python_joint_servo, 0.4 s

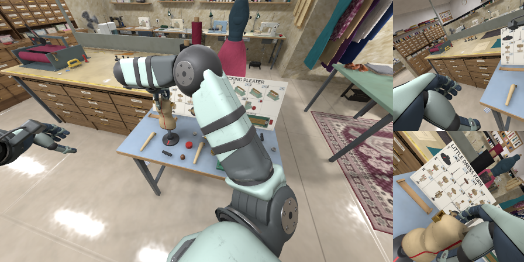R joints 138 6 21 71 66 -28 15, 600 -308 265, 0 -2 -100, 50 -87 2, 60, tips 12 2 104, 20 75 105, 6 76 105, -9 34 55. L joints 167 10 26 111 7 -10 20, 521 39 339, 12 -43 -89, -99 -1 -13, 58, tips 13 -4 104, 18 -75 105, 3 -75 106, -11 -75 102. Torso joints 733. Base. Head -44 46. Camera 113 -56 617, 50 -48 -72, -69 -72 0
right.servo_j([2.410, 0.099, 0.359, 1.232, 1.151, -0.497, 0.253])
right.gripper.move(0.060)
right.move_thumb(0.012, 0.002, 0.104)
right.move_index(0.020, 0.075, 0.105)
right.move_middle(0.006, 0.076, 0.105)
right.move_ring(-0.009, 0.034, 0.055)
left.servo_j([2.919, 0.174, 0.446, 1.944, 0.125, -0.171, 0.343])
left.gripper.move(0.058)
left.move_thumb(0.013, -0.004, 0.104)
left.move_index(0.018, -0.075, 0.105)
left.move_middle(0.003, -0.075, 0.106)
left.move_ring(-0.011, -0.075, 0.102)
torso.move(0.733)
base.move(0.000, 0.000, 0.000)
head.move(-0.768, 0.799)

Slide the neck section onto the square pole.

right.gripper.move(0.061)
left.gripper.move(0.081)
left.move_thumb(0.013, 0.011, 0.104)
left.move_index(0.020, -0.089, 0.105)
left.move_middle(0.005, -0.089, 0.106)
left.move_ring(-0.009, -0.033, 0.063)
